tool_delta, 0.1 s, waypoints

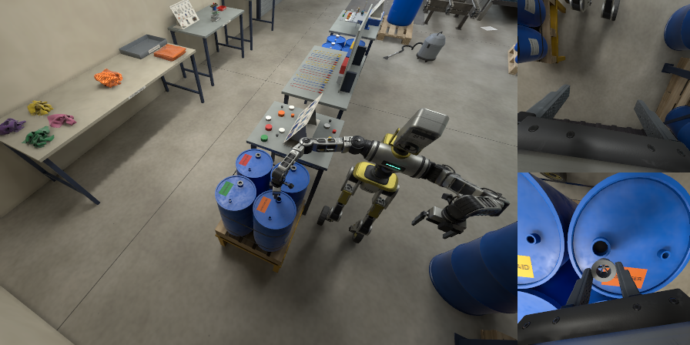R 115 1176 708, 0 100 0, -9 0 -100, 39. L 731 872 355, 0 100 0, 87 0 -48, 110. Base. Camera 1257, 1 80 60, 100 -1 0

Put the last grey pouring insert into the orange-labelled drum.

R515499505501500500487 L500500500 B500500500
